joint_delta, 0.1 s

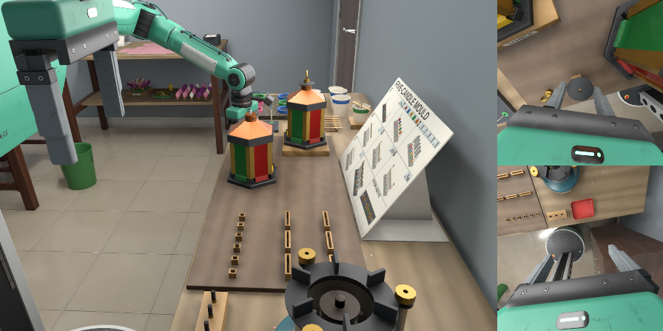R joints 125 67 -101 129 -67 98 -118, 404 -296 434, 0 0 -100, 0 -100 0, 110. L joints 49 77 -76 99 76 -66 -7, 477 517 63, 1 0 -100, -51 -86 0, 53. Torso joints 732. Base. Camera 594 -660 575, -8 89 -45, 100 7 -3

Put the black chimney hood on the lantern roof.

L526524526536521448503494 B500500500
